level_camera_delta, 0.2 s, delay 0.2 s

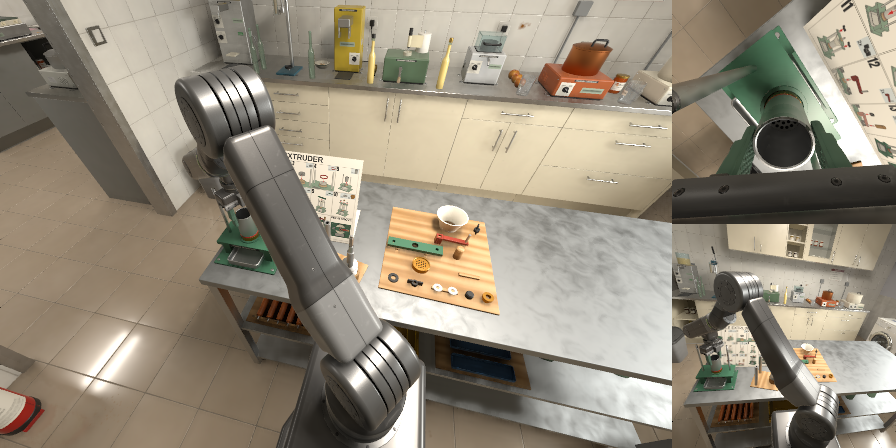R -290 600 630, 0 100 0, 68 0 73, 57. Base. Head 13 45. Camera 762, 0 71 71, 100 0 0

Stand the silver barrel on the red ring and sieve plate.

R500500500500500500511 B500500500
